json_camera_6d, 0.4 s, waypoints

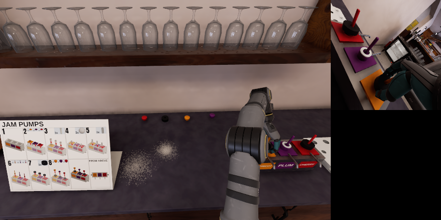R 429 150 652, 0 78 63, 34 59 -73, 38, tips 10 14 104, 18 65 105, 4 66 105. Base. Camera 662, 0 -78 -63
{"arm": {"position": [0.429, 0.150, 0.652], "rotation": [0.941, -0.213, 0.263, 0.338, 0.590, -0.733], "gripper": 0.038, "thumb": [0.010, 0.014, 0.104], "index": [0.018, 0.065, 0.105], "middle": [0.004, 0.066, 0.105]}, "base": [0.000, 0.000, 0.000]}

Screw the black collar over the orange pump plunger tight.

{"arm": {"position": [0.428, 0.150, 0.652], "rotation": [0.944, -0.208, 0.256, 0.330, 0.594, -0.734], "gripper": 0.046, "thumb": [0.010, 0.008, 0.104], "index": [0.018, 0.069, 0.105], "middle": [0.004, 0.071, 0.105]}, "base": [0.000, 0.000, 0.000]}
